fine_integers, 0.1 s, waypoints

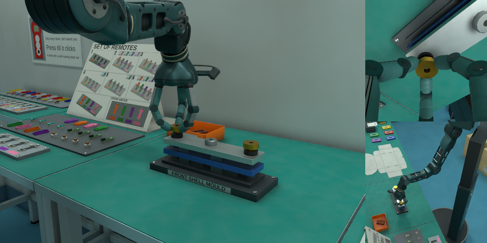R 318 380 100, -2 -10 -100, -36 -93 10, 23, tips 0 -20 149, 18 11 150, -16 9 149. Base. Camera 250 -390 313, 10 96 -25, 99 -11 0
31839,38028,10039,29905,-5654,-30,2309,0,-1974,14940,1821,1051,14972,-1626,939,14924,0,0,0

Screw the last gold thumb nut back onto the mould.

31929,37808,9986,30015,-5126,5,2516,0,-2173,14985,1921,1051,14971,-1726,939,14924,-79,-1,9
